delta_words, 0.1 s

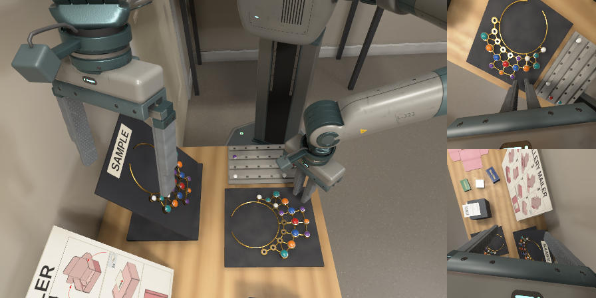R -159 345 236, -10 97 -22, -92 0 40, 128. L 167 661 365, 0 100 0, -61 0 79, 18. Base. Camera 697, -4 79 62, 100 5 0

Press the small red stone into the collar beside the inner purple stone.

R right 0 L left 1 up 2 away 63 ccw 6 B500500500
